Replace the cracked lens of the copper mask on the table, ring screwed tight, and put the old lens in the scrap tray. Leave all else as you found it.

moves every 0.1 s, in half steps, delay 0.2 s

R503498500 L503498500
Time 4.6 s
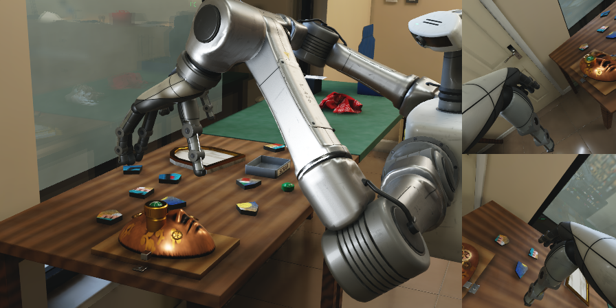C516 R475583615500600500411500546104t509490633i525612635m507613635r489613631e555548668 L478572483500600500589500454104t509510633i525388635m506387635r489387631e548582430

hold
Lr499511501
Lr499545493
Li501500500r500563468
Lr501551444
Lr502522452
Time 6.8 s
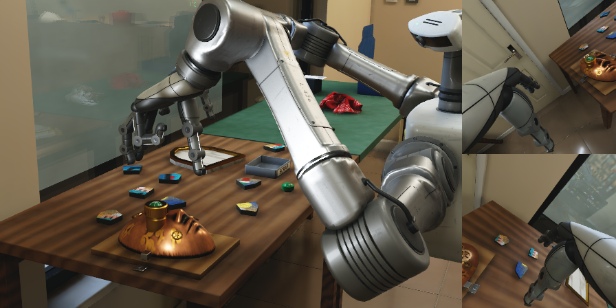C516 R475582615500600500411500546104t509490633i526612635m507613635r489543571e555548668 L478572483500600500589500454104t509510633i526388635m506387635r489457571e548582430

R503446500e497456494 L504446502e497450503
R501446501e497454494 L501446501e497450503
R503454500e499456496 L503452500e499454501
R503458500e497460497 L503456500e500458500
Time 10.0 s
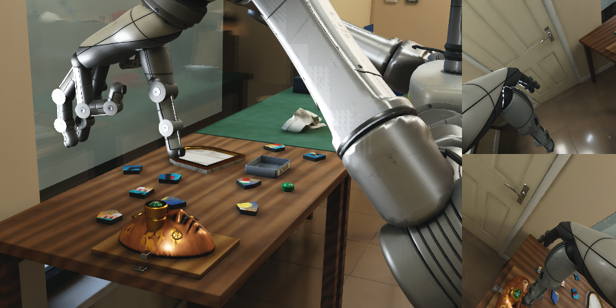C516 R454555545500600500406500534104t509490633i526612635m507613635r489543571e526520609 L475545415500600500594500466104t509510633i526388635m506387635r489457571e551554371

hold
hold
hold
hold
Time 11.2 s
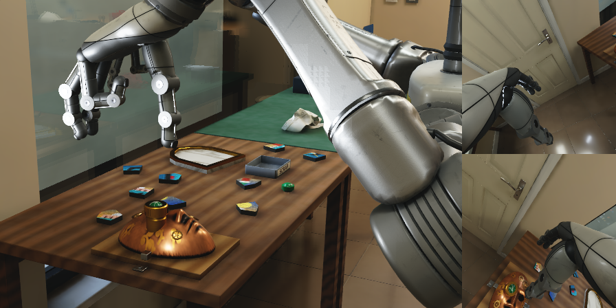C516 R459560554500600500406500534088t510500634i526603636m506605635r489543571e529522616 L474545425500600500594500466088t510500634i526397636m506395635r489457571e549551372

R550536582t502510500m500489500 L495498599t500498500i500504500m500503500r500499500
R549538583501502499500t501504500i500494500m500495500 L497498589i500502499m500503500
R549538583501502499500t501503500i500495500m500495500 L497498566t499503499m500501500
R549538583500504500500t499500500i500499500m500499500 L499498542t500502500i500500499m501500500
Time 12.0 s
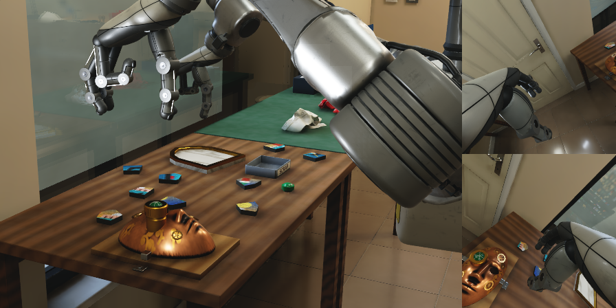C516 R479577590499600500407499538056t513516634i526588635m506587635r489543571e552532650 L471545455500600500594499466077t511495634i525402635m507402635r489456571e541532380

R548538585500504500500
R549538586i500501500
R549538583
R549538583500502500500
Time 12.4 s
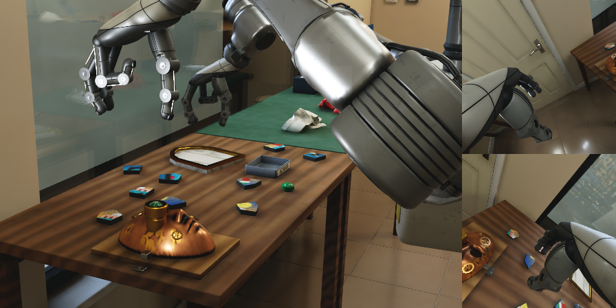C516 R489586608499600500408500540057t513514634i526587635m506587636r489543572e569537662 L471545455500600500594500466077t511495634i525402635m507402635r489456571e541533380

R548538585500504500500
R548538582
R545534576501502499500
R539530567
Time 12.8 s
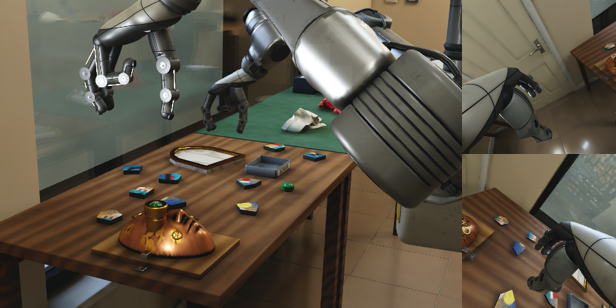C516 R499594627499600500409500541058t513514634i526588635m506587636r489543572e589540670 L471545455500600500594500466077t511495634i525402635m507402635r489456571e541533380

R527520546500502500500
R518512527
R508506512
R504500504
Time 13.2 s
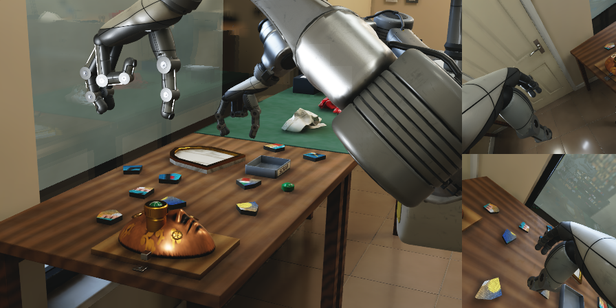C516 R506600639500600500409500542058t513514634i526588635m506587636r489543572e604541672 L471545455500600500594500466077t511495634i525402635m507402635r489456571e541533380

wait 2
R501498499
hold
R501498499 L504498499
L504496499
hold
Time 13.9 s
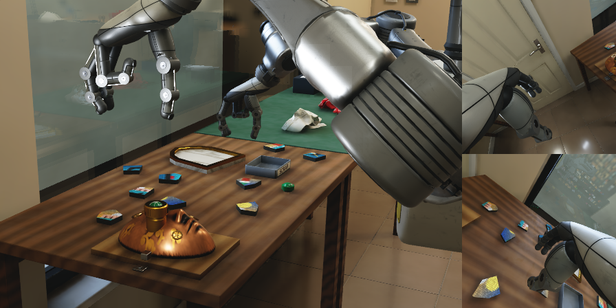C516 R506601640500600500410500543058t513514634i526588635m506587636r489543572e606541672 L471545455500600500594500466077t511495634i525402635m507402635r489456571e541532380

hold
R501498499
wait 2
R503498500 L501500499
L499502499500500503500
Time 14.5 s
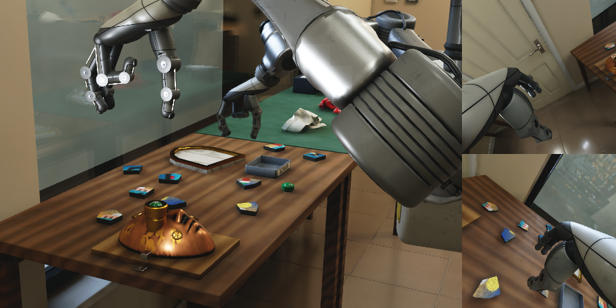C516 R506601640500600500410500543058t513514634i526588635m506587636r489543572e605541672 L472544455500600500594500466077t511495634i525402635m507402635r489456571e541533380

L496504498501500504500
L492504497500502506500
L487508498500502506500
L484510498500502508500
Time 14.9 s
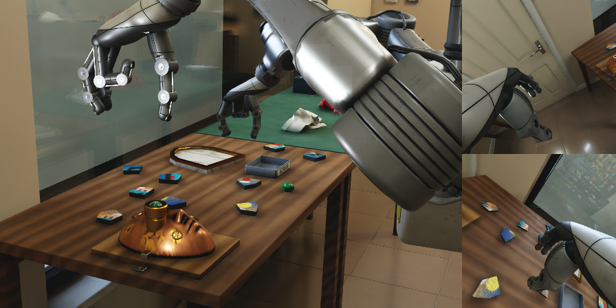C516 R506601640500600500410500543058t513514634i526588635m506587636r489543572e605541672 L470545455498600500594502466077t511495634i525402635m507402635r489456571e541533380

L483512500501504510500e496516496
L480512502501506513500e493522496
L477514502500506514500e493522496
L474518505500508514500e493522496
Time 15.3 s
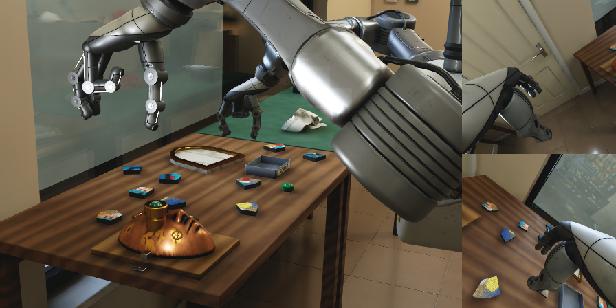C516 R506601640500600500410500543058t513514634i526588635m506587636r489543572e605541672 L466548455492600500593508464077t511495634i525402635m507402635r489456571e541535379

L474518511501510516500e492522497
L476520515502510517500e490530496
L475522521501514518500e486534497
L474524528500516520500e482530501
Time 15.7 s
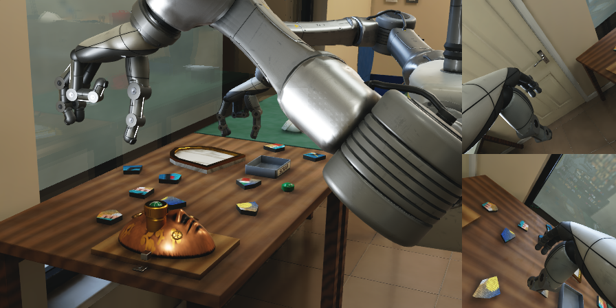C516 R506601640500600500410500543058t513514634i526588635m506587636r489543572e606541672 L459552457481598501589517458077t511495634i525402635m507402635r489456571e540540378

L477524536500518520500e477532502
L481524546501522521500e474534505
L485524556499526523500e470538506
L490524565498528524500e466536511
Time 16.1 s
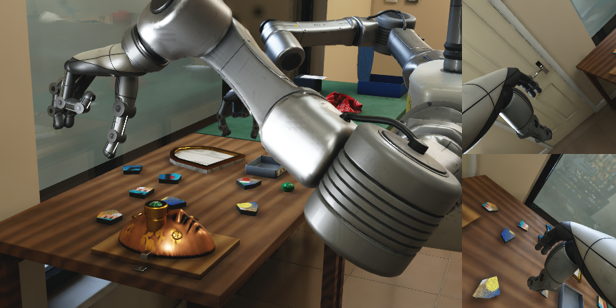C516 R506600640500600500410500543058t513514634i526588635m506587636r489543572e606541672 L453557464468595504580529447077t511495634i525402635m507402635r489456571e536547378

L497522578499530525500e461534515
L501516588498536530500
L501506593495542538500e451536524
L498490602492548552500e444542528
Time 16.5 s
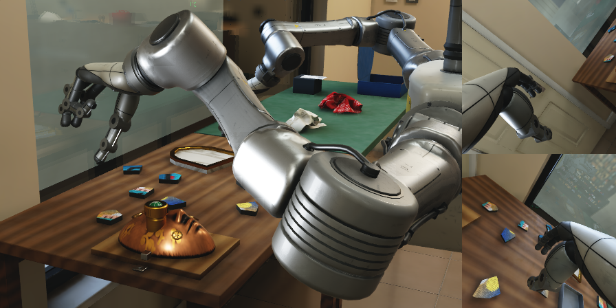C516 R506601640500600500410500543058t513514634i526588635m506587636r489543572e605541672 L450562479453588511560541431077t511495634i525402635m507402635r489456571e529554380

L492470607487554573500e440542535
L492454610479556594500e437540544
L502450609475556607500e437538549
L517454611469554615500e436536555
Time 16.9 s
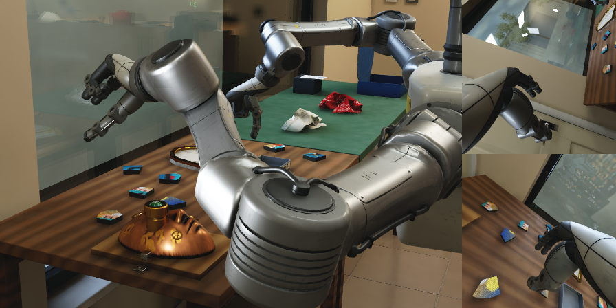C516 R506601640500600500410500543058t513514634i526588635m506587636r489543572e606541672 L447557502425561526509548413077t511495634i525402635m507402635r489456571e517561387

L540466614467552622500e438530559
L564486619466552627500e439524564
L586512622463554629500
L608538621462556631500
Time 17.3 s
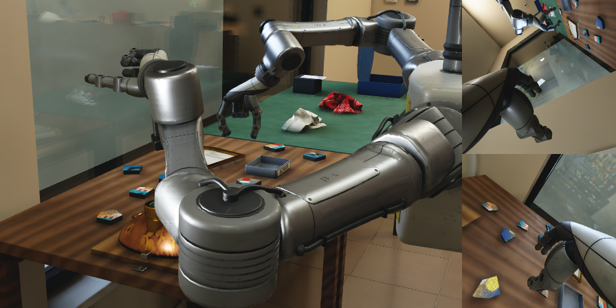C516 R506601640500600500410500543058t513514634i526588635m506587636r489543572e606541672 L452546528415496552448504415077t511495634i525402635m507402635r489456571e504567398

L625566616463562632500
L636592608462570634500e438478592
L628606593463570626500e440458599
Re493498498 L602604572463566612500
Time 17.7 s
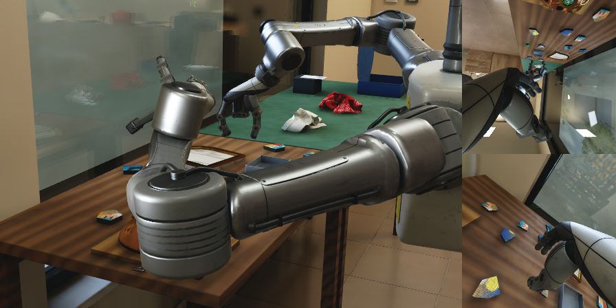C516 R506601640500600500410500543058t513514634i526588635m506587636r489543572e606541672 L479555556474456586453428449077t511495634i525402635m507402635r489456571e491568413

L577588551467558595500
L552572534470550584500e471416586
L532564522470546579500e481410582
L512556513470542573500e491404578
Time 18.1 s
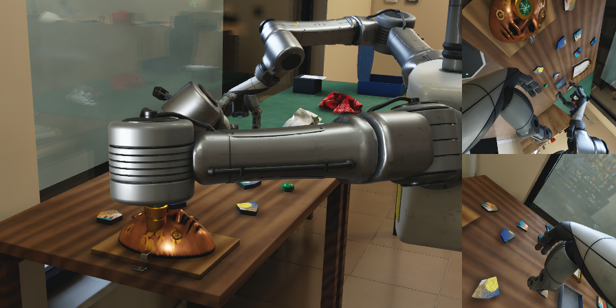C516 R506601640500600500410500543058t513514634i526588635m506587636r489543572e606540672 L502578571543486589509402480077t511495634i525402635m507402635r489456571e480557433

L496552504469538569500e500408575
L480546497467538567500e508406575
L468538489469534566500e515410568
L457528483470530562500e521416563
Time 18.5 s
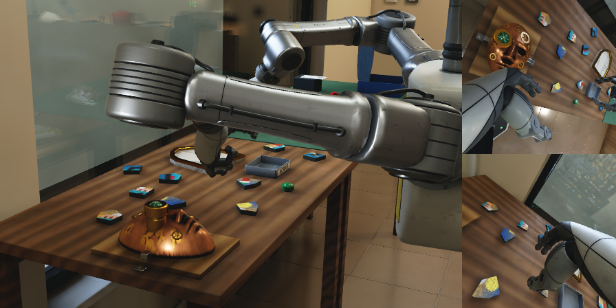C516 R506601640500600500410500543058t513514634i526588635m506587636r489543572e606540672 L504593573564534569555417490077t511495634i525402635m507402635r489456571e478537449

L447518479469528557500e527420557
L438508476469526554500e530426552
L437496474470522553500e531432547
L437486474472518549500e533436543
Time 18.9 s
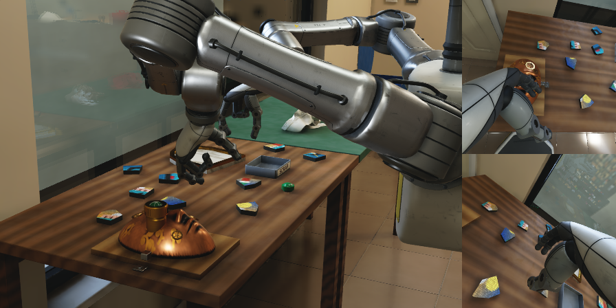C516 R506601640500600500410500543058t513514634i526588635m506587636r489543572e606540672 L493601568552574542584447489077t511495634i525402635m507402635r489456571e482519462

L440480475475514543500e534444539
L441474476476512539500e533452535
L445470478478510535500e530458529
L454470481479508531500e528464526
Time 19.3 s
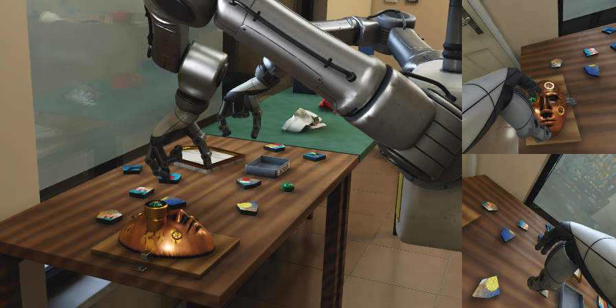C516 R506601640500600500410500543058t513514634i526588635m506587636r489543572e606540672 L477599562527594520596476485077t511495634i525402635m507402635r489456571e490505470

L462472481482506525500e524472522
L471474484487504521500e519478517
L478478488490504515500e514484514
L485484490493502510500e508490512
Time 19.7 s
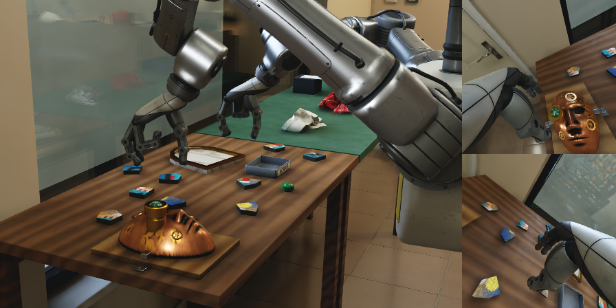C516 R506601640500600500410500543058t513514634i526588635m506587636r489543572e606540672 L466593557507600504598494482077t511495634i525402635m507402635r489456571e496496475

L492490494497502506500
hold
hold
hold
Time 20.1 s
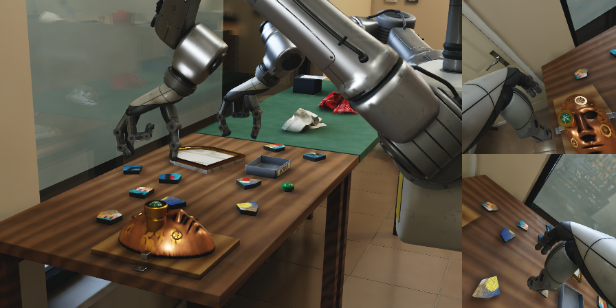C516 R506601640500600500410500543058t513514634i526588635m506587636r489543572e606540672 L462590555500600500598500480077t511495634i525402635m507402635r489456571e499493476

hold
hold
L502500496
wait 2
L501502499t500502500i500501500
L504526504t500499500i500504500m500504500
L507554510t500497500i500505500m500505500
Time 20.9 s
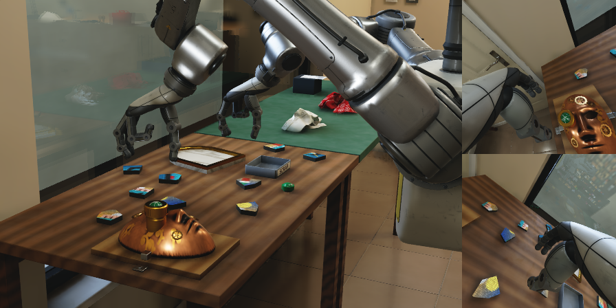C516 R506601640500600500410500543058t513514634i526588635m506587636r489543572e606540672 L462590555500600500598500480077t511495634i525402635m507402635r489456571e499493476

L507570513t500497500i500505500m500505500
L505574511t500498500i500505500m500505500
L504576507t500497500i500505500m500505500e483538549
L504576502i500505500m500505500
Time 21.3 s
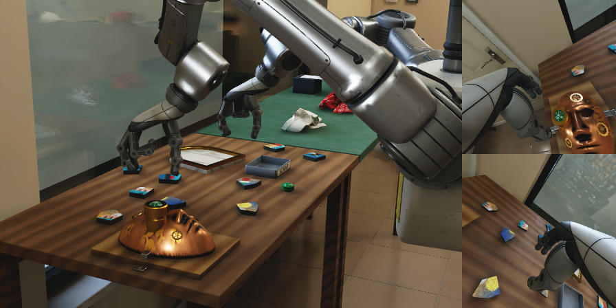C516 R506601640500600500410500543058t513514634i526588635m506587636r489543572e606540672 L463600558500600500598499480071t511494634i525407635m507407635r489456571e496497482

L503560500t500497500i500505500m500505500
L501544499t500497500i500505500m500505500
L502526496t501497500i500505500m500505500
L503514497t501497500i500505500m500505500
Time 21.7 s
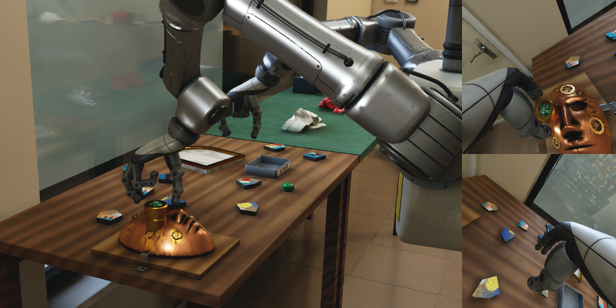C516 R506601640500600500410500543058t513514634i526588635m506587636r489543572e606540672 L464616559501600500598499480062t512491634i525414635m507413635r489456571e492505491

Lt501496500i500505500m500505500
L501500499500498500500t501495500i500505500m500505500
Lt501495500i500499500m500505500
L502498496500494500500t501495500m500500499
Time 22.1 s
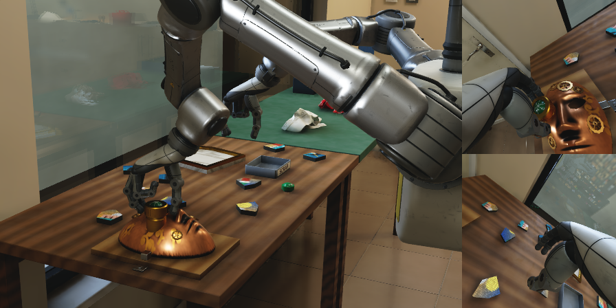C516 R506601640500600500410500543058t513514634i526588635m506587636r489543572e606540672 L464620559500600500598500480052t512487634i526419635m507419635r489456571e491508493

L504498496500482500500t501495500m500499500
L503498497500466500500t501495500
L501498499500434500500t501495500
L500498497500404500500t500493499i500503500m500504499e513528571
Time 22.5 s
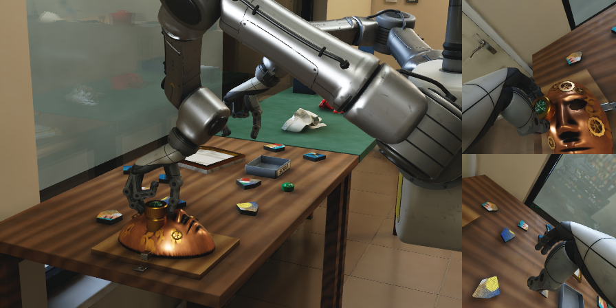C516 R506601640500600500410500543058t513514634i526588635m506587636r489543572e606540672 L464620559500600500599500487046t513481634i526418635m507420635r489456571e492508494

L500498500499390501500t502478495i499511498m500511496r500500497
L500498500499388501500t503465489i498517496m500516494
L499498499500390500500t504461487i498517496m499517494r500500497
L499498499500388500500t504460486i498519495m499518494r500500497
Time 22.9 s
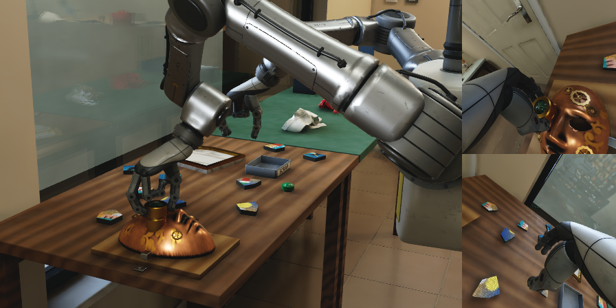C516 R507601640500600500410500543058t513514634i526588635m506587636r489543572e606540672 L464620559500600500588500548042t514479634i526420635m507422635r489456570e494513506

L497498497500388500500t504461486r500500497
L497498497500388500500t504461486r500499497e485572522
L496498496500390500500t504461486r500499497
L496498496500388500500t504461486r500499497
